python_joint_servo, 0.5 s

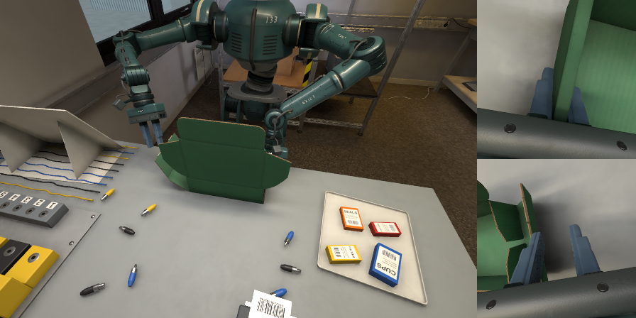R joints 74 58 -80 100 77 -59 43, 546 -239 126, 41 29 -87, 5 -96 -29, 30. L joints 94 27 -125 97 60 -51 88, 532 133 20, 42 1 -91, 4 -100 1, 9. Torso joints 447. Base. Camera 1038 159 581, -72 -17 -68, -23 97 0
right.servo_j([1.295, 1.014, -1.390, 1.750, 1.349, -1.024, 0.758])
right.gripper.move(0.030)
left.servo_j([1.641, 0.479, -2.178, 1.685, 1.047, -0.898, 1.539])
left.gripper.move(0.009)
torso.move(0.447)
base.move(0.000, 0.000, 0.000)

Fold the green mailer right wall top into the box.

right.servo_j([1.175, 0.964, -1.413, 1.700, 1.269, -0.882, 0.806])
left.servo_j([1.618, 0.474, -2.184, 1.664, 1.023, -0.875, 1.546])
left.gripper.move(0.008)
